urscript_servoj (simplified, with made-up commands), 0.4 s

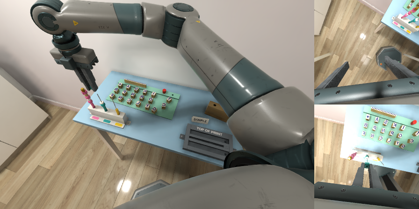R joints 93 4 -84 86 -87 97 -64, 579 96 252, 0 0 -100, -55 -84 0, 16. L joints 116 77 -85 117 -69 114 -135, 424 458 389, 0 0 -100, 0 -100 0, 128. Torso joints 834. Base. Camera 125 -22 643, 56 -21 -80, -35 -94 0
right: servoj([1.6309, 0.0633, -1.4576, 1.5004, -1.5227, 1.6878, -1.1189])
right: rq_move(224)
left: servoj([2.0332, 1.3397, -1.4787, 2.0492, -1.2065, 1.9927, -2.3475])
left: rq_move(0)
set_torso([0.834])
set_base([0.000, 0.000, 0.0000])

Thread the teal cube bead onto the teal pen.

right: servoj([1.6305, 0.0672, -1.4571, 1.5071, -1.5223, 1.6879, -1.1159])
right: rq_move(236)
set_base([0.000, 0.000, -0.0005])
